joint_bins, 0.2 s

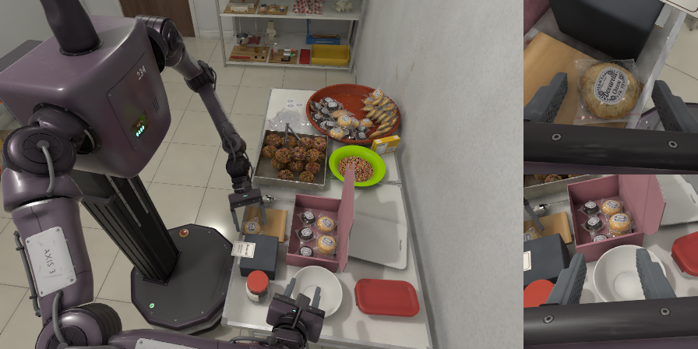R joints 50 50 -56 65 -66 35 -165, 558 -213 239, 12 85 -52, 99 -14 0, 50. L joints -2 42 -52 99 -17 -13 -160, 351 40 41, 35 -63 -69, -87 -49 0, 85. Torso joints 794. Base. Camera 539 -483 971, -17 62 -77, 97 23 -3

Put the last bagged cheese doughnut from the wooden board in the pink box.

128 128 128 128 128 128 128 115 130 122 126 119 129 131 125 197 128 128 128 128
